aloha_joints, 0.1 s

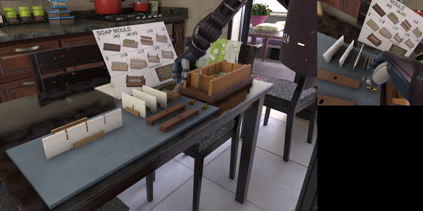R joints 37 101 -78 137 23 -57 128, 314 -370 877, 14 23 -96, 58 -81 -11, 20, tips 13 23 104, 17 55 106, 3 56 105, -11 56 102, -23 58 92. Torso joints 672. Base. Camera 349 471 1166, 4 -91 -42, -100 -4 -1
[0.640, 1.755, -1.359, 2.394, 0.407, -0.995, 2.236, 0.25, 0.013, 0.023, 0.104, 0.017, 0.055, 0.106, 0.003, 0.056, 0.105, -0.011, 0.056, 0.102, -0.023, 0.058, 0.092, 0.672, 0.000, 0.000, 0.000]

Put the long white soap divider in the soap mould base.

[0.669, 1.608, -1.280, 2.351, 0.456, -1.047, 2.118, 0.25, 0.013, 0.023, 0.104, 0.017, 0.056, 0.106, 0.003, 0.056, 0.105, -0.011, 0.056, 0.102, -0.023, 0.058, 0.092, 0.672, 0.000, 0.000, 0.000]
